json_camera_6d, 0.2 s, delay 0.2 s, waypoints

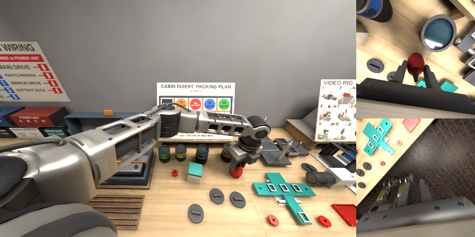R 450 207 114, 0 83 56, 85 30 -43, 22. L 249 201 499, 0 82 57, 95 -18 27, 42. Base. Head 31 34. Camera 506, 0 -82 -57
{"right": {"position": [0.450, 0.207, 0.114], "rotation": [0.525, -0.481, 0.702, 0.851, 0.296, -0.433], "gripper": 0.022}, "left": {"position": [0.249, 0.201, 0.499], "rotation": [-0.325, -0.536, 0.779, 0.946, -0.183, 0.268], "gripper": 0.042}, "base": [0.000, 0.000, 0.000], "head": [0.548, 0.601]}

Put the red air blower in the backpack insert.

{"right": {"position": [0.451, 0.206, 0.114], "rotation": [0.515, -0.484, 0.707, 0.857, 0.290, -0.426], "gripper": 0.022}, "left": {"position": [0.248, 0.166, 0.475], "rotation": [-0.328, -0.536, 0.777, 0.945, -0.184, 0.272], "gripper": 0.033}, "base": [0.000, 0.000, 0.000], "head": [0.546, 0.601]}
